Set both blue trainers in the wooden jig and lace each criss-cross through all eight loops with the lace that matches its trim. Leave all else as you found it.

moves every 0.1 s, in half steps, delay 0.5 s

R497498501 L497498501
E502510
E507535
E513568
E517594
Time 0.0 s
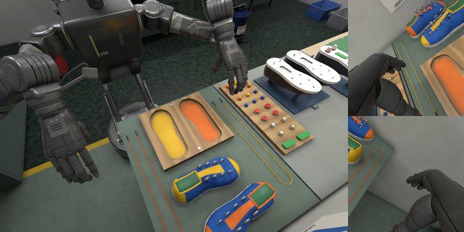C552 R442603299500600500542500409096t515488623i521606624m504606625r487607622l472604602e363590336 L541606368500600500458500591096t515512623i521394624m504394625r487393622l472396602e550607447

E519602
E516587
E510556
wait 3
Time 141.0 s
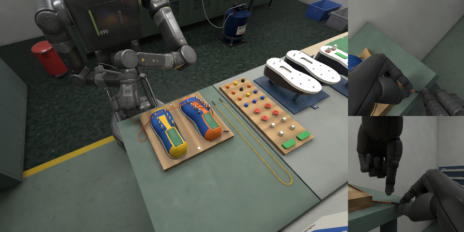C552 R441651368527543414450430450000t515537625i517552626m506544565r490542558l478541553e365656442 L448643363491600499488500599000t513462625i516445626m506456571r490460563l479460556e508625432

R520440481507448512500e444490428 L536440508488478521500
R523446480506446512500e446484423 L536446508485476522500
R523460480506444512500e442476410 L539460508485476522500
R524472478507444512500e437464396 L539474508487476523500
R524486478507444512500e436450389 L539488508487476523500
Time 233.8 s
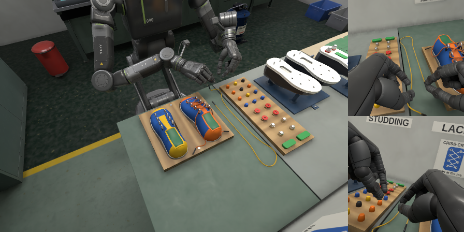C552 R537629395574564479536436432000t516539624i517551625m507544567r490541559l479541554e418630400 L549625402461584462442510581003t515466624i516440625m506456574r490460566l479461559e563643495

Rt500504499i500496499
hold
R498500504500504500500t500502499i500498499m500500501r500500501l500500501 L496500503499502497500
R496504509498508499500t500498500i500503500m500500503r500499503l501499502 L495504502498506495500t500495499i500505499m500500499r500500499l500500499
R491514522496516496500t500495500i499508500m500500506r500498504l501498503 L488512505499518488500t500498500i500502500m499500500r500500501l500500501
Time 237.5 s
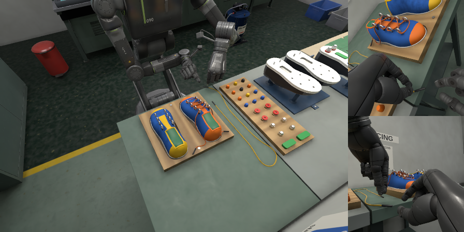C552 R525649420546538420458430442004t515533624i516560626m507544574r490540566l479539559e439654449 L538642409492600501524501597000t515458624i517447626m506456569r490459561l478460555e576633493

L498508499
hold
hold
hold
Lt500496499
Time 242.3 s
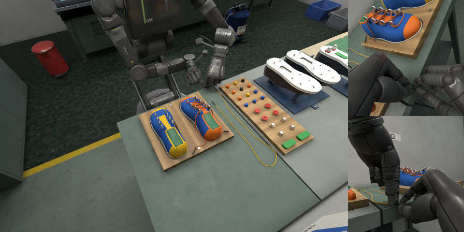C552 R532652412547537420457430443000t515537624i516553625m507544569r491540561l479539556e445651442 L537649409492600501524501597000t512460625i517451625m506456566r490458558l479460553e574635496

L513460493t504499499i500497500m500500504r500500502l501501503
R498488499 L511462492t504505499i499490501m500500506r500501506l500501504
R498472499 L504476496t503506499i498486502m500500506
R498450495501494503500 L504478497498494504500i499491500m500500505r500501505l500500503
R499434488502486505500e487492455 L505468498497486510500m500500502r500500502
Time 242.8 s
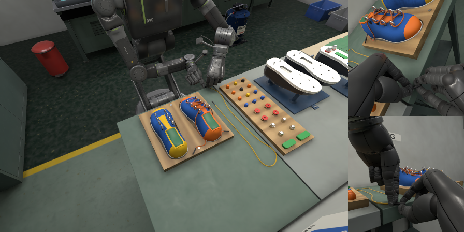C552 R532652412547537420457430443000t515538624i517553625m507544566r490541559l479541553e445651442 L538648409492600502524500597000t512460625i517451625m506456566r490458558l478459553e575634495

R503428477504470509500e471486428 L512450495494472517500m500500501r500500501
R504430466504456513500e453480411 L515438492490460524500l500500501
R505440460504448518500e437474406 L518440491490452529500
R505448458506444519500e434464404 L520448492488448532500
R507464459506444519500e431454405 L521466493488446532500l501501501
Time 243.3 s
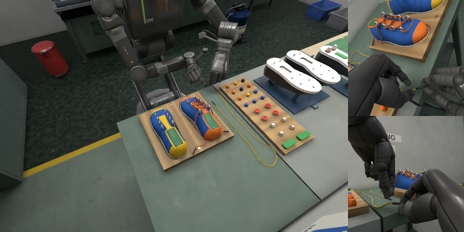C552 R532645411548538421459430441000t515538624i517553625m507544566r490541558l479541553e444650438 L540640408490599500522502598003t515466624i516440626m506456574r490460565l478460558e577632492

R507478459506444519500e428442408 L521484493488448532500
R506490461505446516500e430434411 L519496494489450530500
R506496461505448516500e437426419 L517500493490452529500
R505498469504460513500 L512502495491462522500
R502496479504474509500 L506500496494476513500
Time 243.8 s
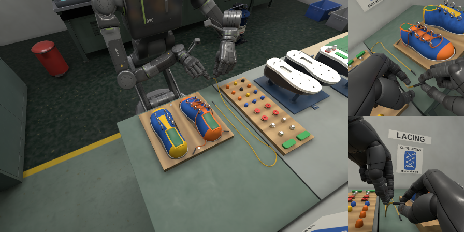C552 R535630403569550448496430428000t515538624i517553625m507544566r490541558l479541553e430643415 L544627405469594484482511598003t515467624i516440626m506456574r490460566l478460559e574635494

L503500499497488505500
R500500496502496501500
R500500500 L499498502
hold
hold
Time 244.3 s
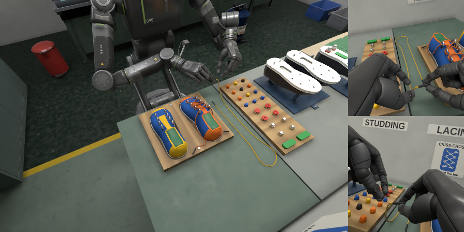C552 R537629396577561481535435432000t515538624i517553625m507544566r490541558l479541553e416627398 L548626402458583462444509582003t515467624i516440626m506456574r490460566l479461560e565643498

hold
hold
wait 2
B500498500
B500491500
B500478500
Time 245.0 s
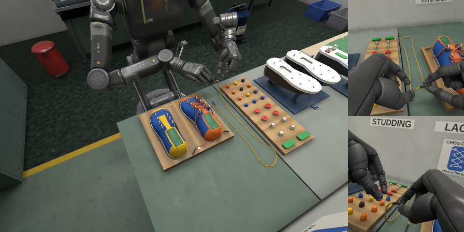C552 R537629395577562484538436433000t515538624i517553625m507544566r490541558l479541553e416626397 L549626402459582460441509580003t515467624i516440626m506456574r490460566l479461560e565643498

L494496499 B499463499
B499451499
B499443499
B499437499
B498436499
B498439499
B499445499
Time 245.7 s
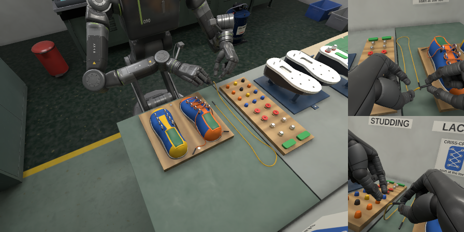C552 R528629390576563484538437433000t515538624i517553625m507544566r490541558l479541553e403626391 L540626398458582460441509580003t515467624i516440626m506456574r490460566l479461560e552643492

B499454499
B499466499
B500480499
hold
L505500504
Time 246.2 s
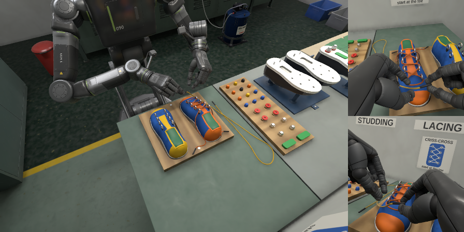C552 R498629376577562484537436432000t515538624i517553625m507544566r490541558l479541553e374626378 L509626384459582461442509581003t515467624i516440626m506456574r490460566l479461560e524643478

hold
hold
hold
hold
hold
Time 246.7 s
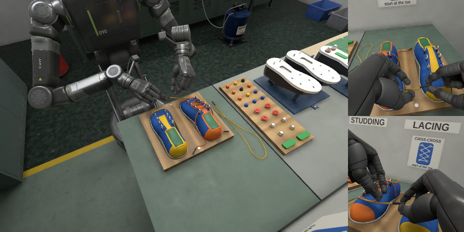C552 R486629370577562483537436432000t515538624i517553625m507544566r490541558l479541553e366627374 L498626378459582461442509581003t515467624i516440626m506456574r490460566l479461560e515643474

hold
L496502498499500502500
L490506493
L482512487498502504500
L476514481498502504500
